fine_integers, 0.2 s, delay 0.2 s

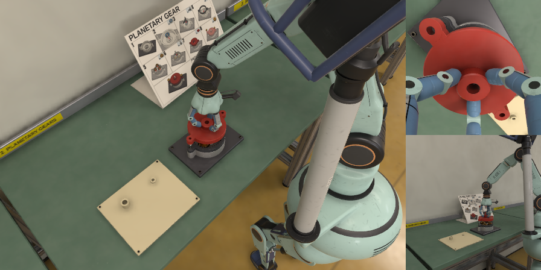R 329 239 131, 0 0 -100, -59 80 0, 33, tips 0 -25 146, 21 12 146, -21 13 146. Base. Camera -216 601 969, 49 -31 -81, -54 -84 -1
32945,23878,13109,-9823,29787,16,3340,0,-2471,14595,2116,1234,14590,-2139,1274,14569,0,0,0

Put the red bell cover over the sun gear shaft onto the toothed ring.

32953,23887,12410,-9820,29777,21,1845,0,-462,13669,-378,-256,13095,266,-143,13242,-2,14,1
